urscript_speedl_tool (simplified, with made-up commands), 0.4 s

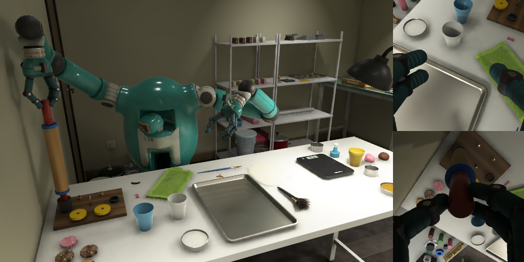R -507 223 955, 0 100 0, 50 0 87, 18, tips 0 -17 144, 12 18 146, -12 18 146. L 67 387 1091, -58 61 -54, -68 1 73, 65, tips 0 42 145, 12 -40 146, -12 -40 146. Base. Camera 652, -1 33 94, 100 3 0

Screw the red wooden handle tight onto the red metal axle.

right: speedl(in_tool([0.006, 0.002, 0.000, 0.00, 0.01, 1.95]), a=5)
right: rq_move(249)
right: set_thumb([0.000, 0.000, 0.000])
right: set_index([0.000, 0.000, 0.000])
right: set_middle([0.000, 0.000, 0.000])
left: speedl(in_tool([0.000, 0.000, 0.000, 0.00, 0.00, 0.00]), a=5)
left: rq_move(122)
left: set_thumb([0.000, 0.000, 0.000])
left: set_index([0.000, 0.000, 0.000])
left: set_middle([0.000, 0.000, 0.000])
set_base([0.000, 0.000, 0.000])
